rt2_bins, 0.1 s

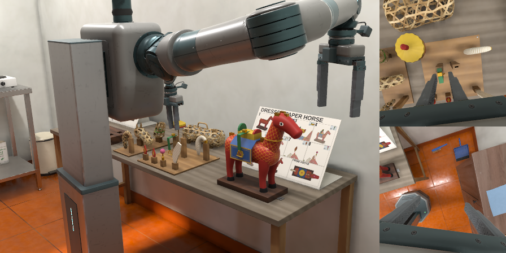R 383 -576 1174, 0 0 -100, -29 -96 0, 128. L 521 469 883, 7 0 -100, 13 -99 0, 33. Base. Camera -555 -1248 1427, 54 80 -26, 82 -57 -4

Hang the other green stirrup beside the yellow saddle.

0 128 128 128 128 128 128 0 128 129 128 128 128 128 189 128 128 128
